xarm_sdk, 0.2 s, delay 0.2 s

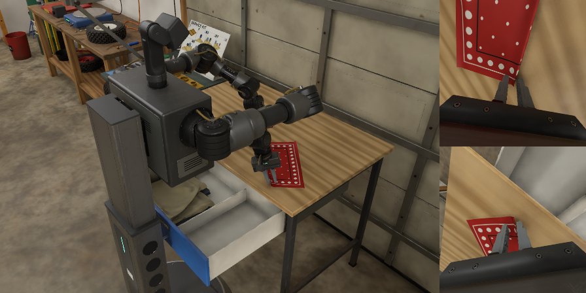R 441 -151 183, 21 -19 -96, -71 64 -28, 18. L 629 81 182, 21 -19 -96, -71 64 -28, 18. Base. Camera -502 -1026 1226, 51 65 -56, 78 -63 -3
right.set_servo_cartesian([440.9, -151.4, 183.0, -163.9, 0.0, -131.9])
right.set_gripper_position(139)
left.set_servo_cartesian([628.6, 80.8, 182.3, -163.7, -0.1, -132.0])
left.set_gripper_position(141)
base.move(0.0, 0.0, 0.0)

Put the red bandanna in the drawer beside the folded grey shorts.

right.set_servo_cartesian([440.0, -151.1, 185.3, -164.3, -0.1, -131.9])
right.set_gripper_position(177)
left.set_servo_cartesian([628.0, 82.1, 185.0, -164.5, 0.1, -132.0])
left.set_gripper_position(181)
base.move(-0.1, 0.0, 0.0)
